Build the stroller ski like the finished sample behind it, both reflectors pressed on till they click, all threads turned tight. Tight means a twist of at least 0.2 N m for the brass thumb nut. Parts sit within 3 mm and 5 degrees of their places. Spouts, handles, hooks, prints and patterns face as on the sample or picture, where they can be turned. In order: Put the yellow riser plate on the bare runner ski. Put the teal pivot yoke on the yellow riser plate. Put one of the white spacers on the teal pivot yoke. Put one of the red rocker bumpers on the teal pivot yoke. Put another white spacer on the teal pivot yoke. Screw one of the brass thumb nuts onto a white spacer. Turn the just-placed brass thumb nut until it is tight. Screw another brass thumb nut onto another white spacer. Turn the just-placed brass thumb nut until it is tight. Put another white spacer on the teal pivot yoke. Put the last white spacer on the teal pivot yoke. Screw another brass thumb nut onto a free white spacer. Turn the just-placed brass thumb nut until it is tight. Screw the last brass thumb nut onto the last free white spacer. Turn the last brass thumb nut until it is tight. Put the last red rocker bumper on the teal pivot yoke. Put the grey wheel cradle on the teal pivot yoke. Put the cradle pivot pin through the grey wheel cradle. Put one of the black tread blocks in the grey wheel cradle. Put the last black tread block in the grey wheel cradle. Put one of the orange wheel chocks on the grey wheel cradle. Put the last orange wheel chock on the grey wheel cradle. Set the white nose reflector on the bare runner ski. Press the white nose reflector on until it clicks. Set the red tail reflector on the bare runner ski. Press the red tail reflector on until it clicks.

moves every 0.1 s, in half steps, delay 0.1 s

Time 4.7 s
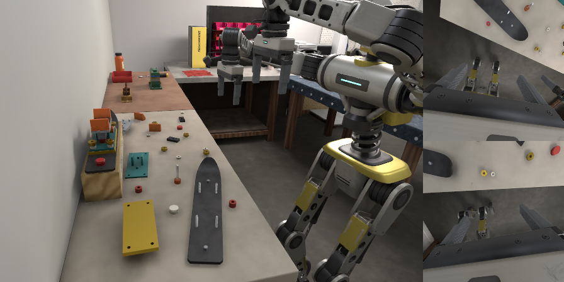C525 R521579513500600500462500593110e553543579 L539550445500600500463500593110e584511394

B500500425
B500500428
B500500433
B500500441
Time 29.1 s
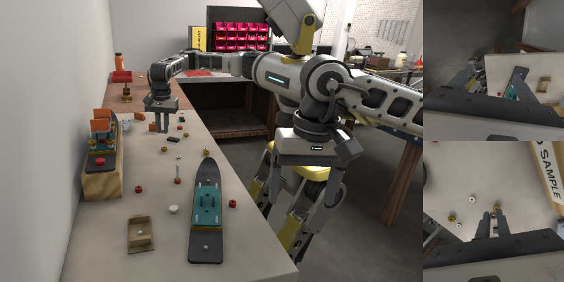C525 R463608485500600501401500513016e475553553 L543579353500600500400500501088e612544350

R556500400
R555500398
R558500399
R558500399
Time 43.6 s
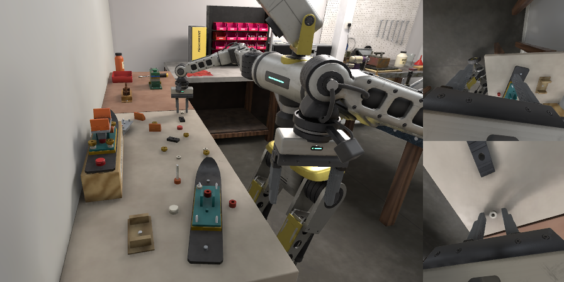C525 R467629606500600500401500487036e534549596 L544579353500600500400500501088e612544350

hold
hold
hold
R499500498500500500464
hold
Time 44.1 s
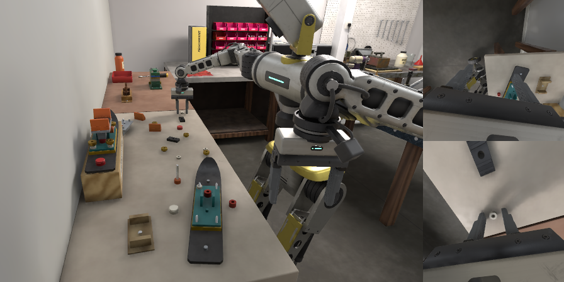C525 R467630606500600500401500487035e534550596 L544579353500600500400500501088e612544350

hold
hold
R502490493
R503474478
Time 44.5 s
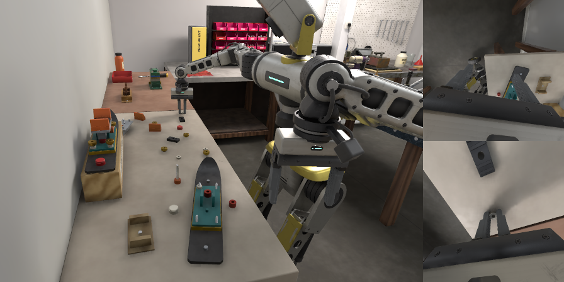C525 R467630606500600500401500487015e534549596 L544579353500600500400500501088e612544350

R506452454
R509430425
R512432406498500501500e528496501
R510456400e511502501
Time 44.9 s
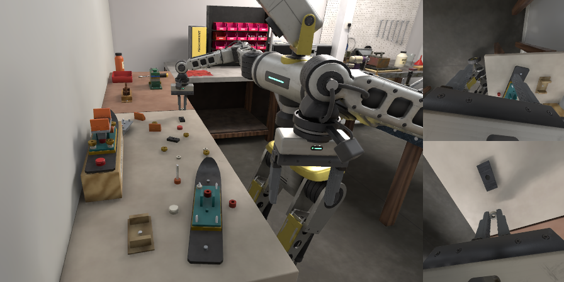C525 R469618594500600500401500486015e540548596 L544579353500600500400500501088e612544350

R507480397e494504500
R502492394
R499498393500500500500
R497500394
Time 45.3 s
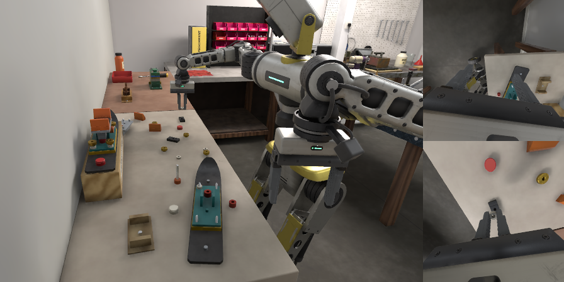C525 R470614572500600500401500487015e536548596 L544579353500600500400500501088e612544350

R495502394
R495502394
R497500394
R500500395
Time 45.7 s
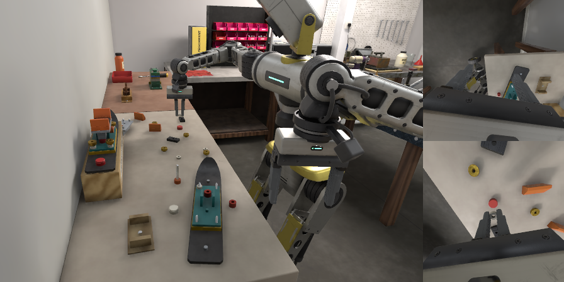C525 R469614549499600500401500486015e522548594 L544579353500600500400500501088e612544350

R502500396
R507500397
R511500398
R513500399
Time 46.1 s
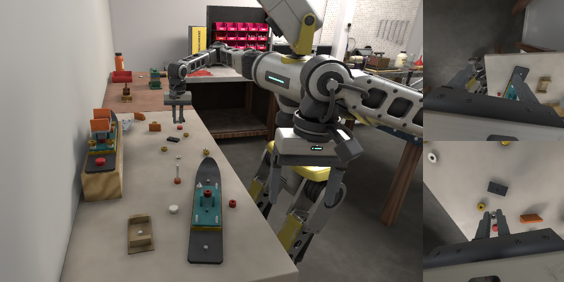C525 R470614526499600500401500486015e505550586 L544579353500600500400500501088e612544350

R515500398e419506444
R518500400e418500436
R522500400e424500428
R525498402e430510420
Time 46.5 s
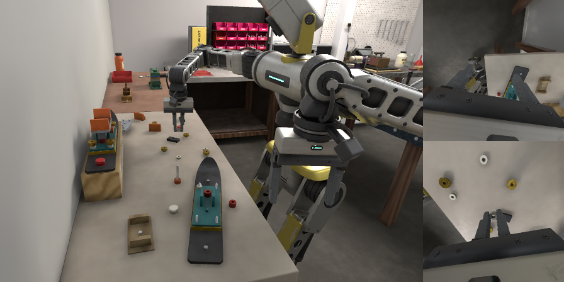C525 R474614504499600500401499486015e488551572 L544579353500600500400500501088e612545350

R529498402e435508416
R536502404e442508412
R541500405e448504405
R543500404
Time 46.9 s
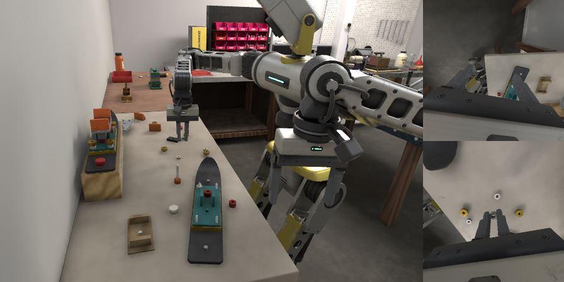C525 R481614483499600500401499487015e475553552 L544579353500600500400500501088e612544350

R548500407
R552500407
R554500407
R556500406
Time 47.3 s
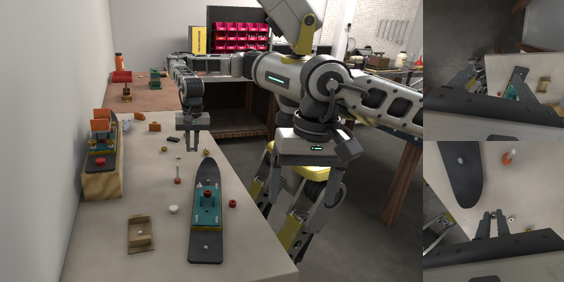C525 R492614463499600500401499487015e469555528 L544579353500600500400500501088e612544350

R554500407
R550500408e509498392
R544500408
R539498405
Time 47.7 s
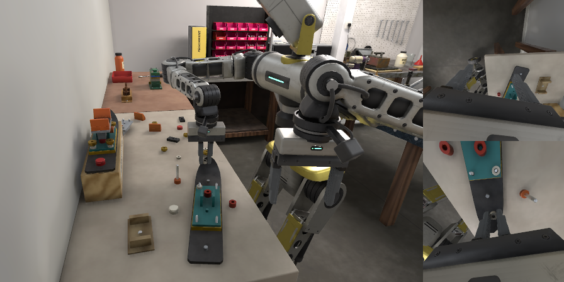C525 R503614443499600501401499487015e471555504 L544579353500600500400500501088e612544350

R532498418
R524500438
R513500462
hold
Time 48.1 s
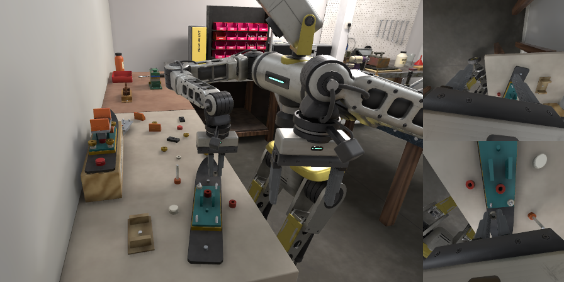C525 R509614427499600500401499487015e476556490 L544579353500600500400500501088e612544350

R501500497
hold
hold
hold
R500508506
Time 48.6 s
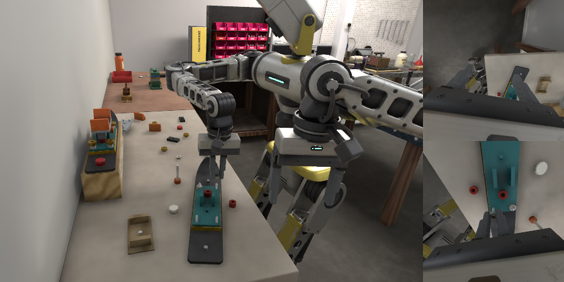C525 R509614426499600500401499487015e476556490 L544579353500600500400500501088e612544350

R501516508499500498500
R500520506
R499522503
R500522500
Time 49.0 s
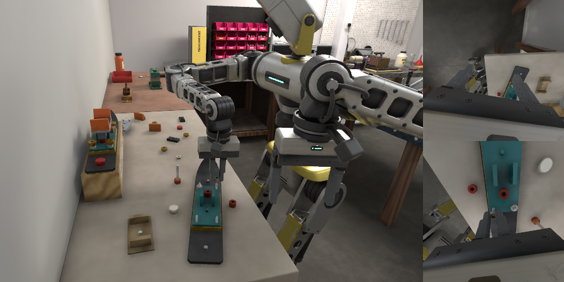C525 R509618428500600500401500487015e475558491 L544579353500600500400500501088e612544350

R500524500
R500524500
R499524503
R500516500
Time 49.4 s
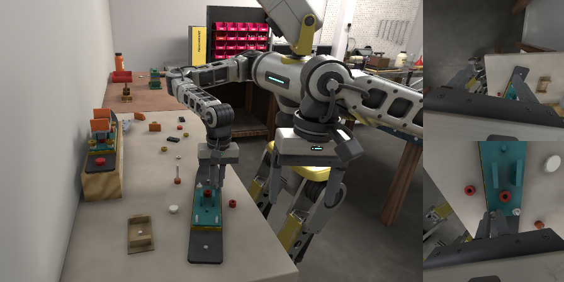C525 R509623428500600500401500486015e476561491 L544579353500600500400500501088e612544350

R500508500
R500504500
hold
hold
R500500500500500500513
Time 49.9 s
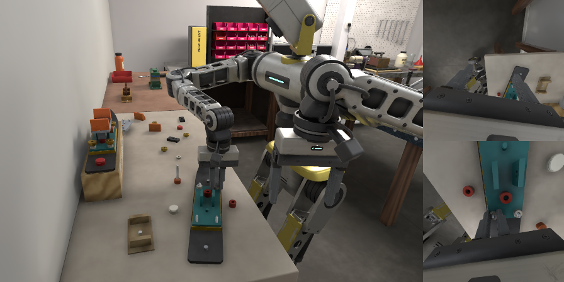C525 R509624428500600500401500486015e476562491 L544579353500600500400500501088e612544350

hold
hold
hold
R500498500
R499482503
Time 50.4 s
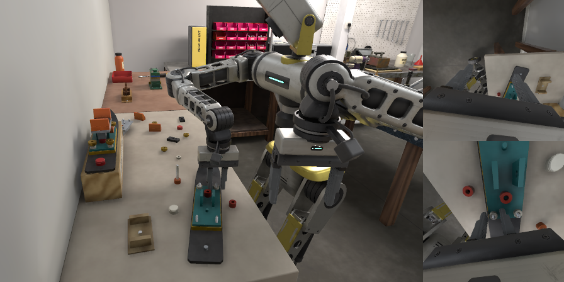C525 R509624428500600500401500486028e476562491 L544579353500600500400500501088e612544350

R496464508
R486452528500498500500
R473450553500496500500e476464554
R457466581500496500500
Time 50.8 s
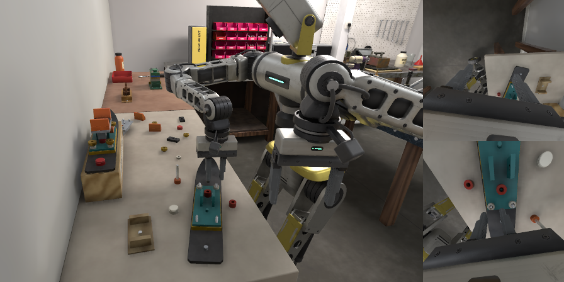C525 R506615434500600500401500485028e473556498 L544579353500600500400500501088e612544350

R447486601500494500500
R442498611502494499500
R442500611502494499516
R443502611502494499500
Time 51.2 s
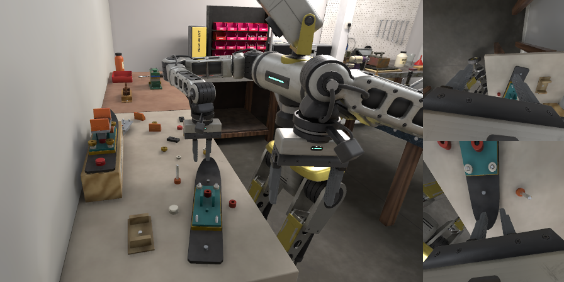C525 R494613456500600499402500481033e468555524 L544579353500600500400500501088e613544350

R442502611500494500500
R442500611501494502500e531488629
R442500611503494501500e541482621
R441500610502494499500
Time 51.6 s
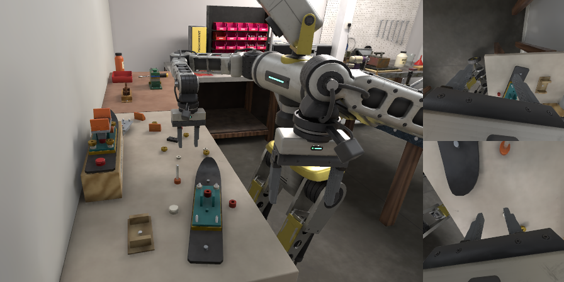C525 R482613480500600499403500476044e475552552 L544579353500600500400500501088e613544350

R442500611502494499500
R442500611500494500500
R442500611500494500500
R442500611502494499500
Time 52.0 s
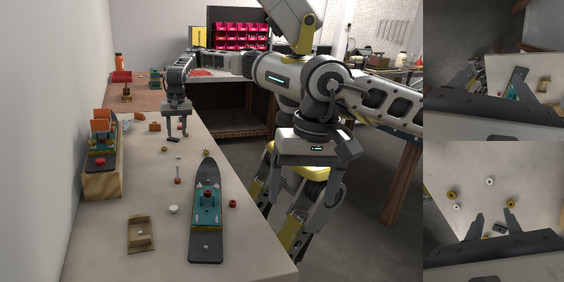C525 R469613504501600499404500472044e489551574 L544579353500600500400500501088e613544350

R442500611503494501500
R443500611501494502500
R443500611500492500500
R442500611500492500500
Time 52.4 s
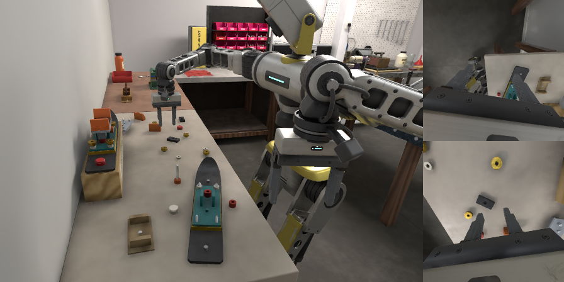C525 R457613528501600499405500468044e502550584 L544579353500600500400500501088e613544350

R441502610501494502500
R443506609503494501500
R444516606502494499500
R449536596500494500500
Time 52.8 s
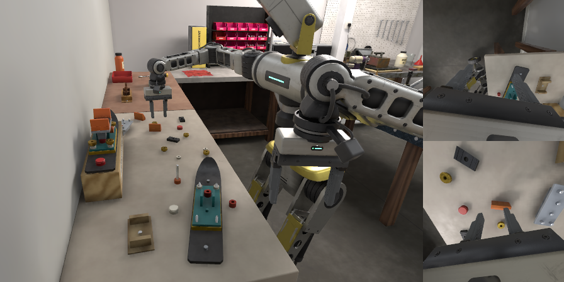C525 R444614552501600499407501464044e506550587 L544579353500600500400500501088e613544350

R458552577501494502500
R473544547
R488524521
hold
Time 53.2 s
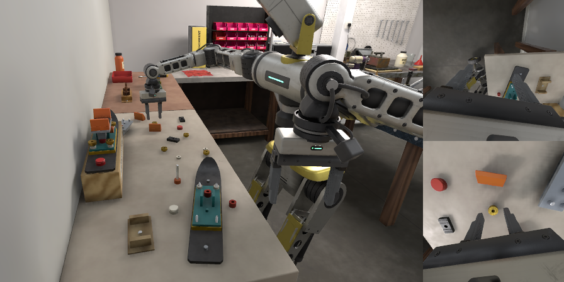C525 R438623563500600499408500461044e505551586 L544579353500600500400500501088e613544350

R500502500
hold
hold
R501512497
R503524497
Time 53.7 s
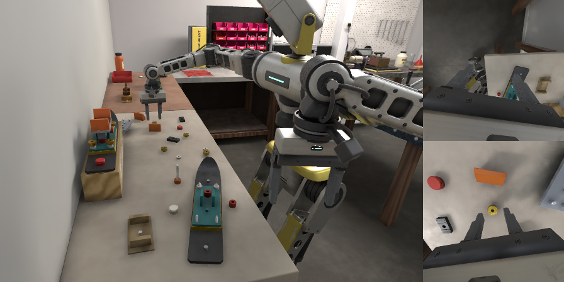C525 R438624563500600500408500461044e505551586 L544579353500600500400500501088e613544350

R503530497
R502528499
R502518499
R500506500
